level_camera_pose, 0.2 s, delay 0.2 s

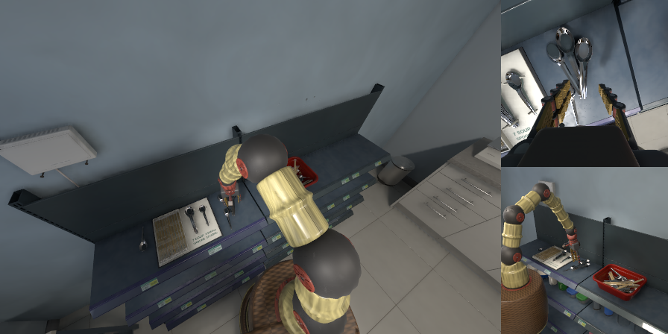R -103 873 497, 0 99 12, 99 -2 16, 62. Base. Camera 956, 0 75 66, 100 0 0
R474718374500599512599498516062 B500500500

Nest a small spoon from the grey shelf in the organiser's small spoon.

R471718354510599508595488527022
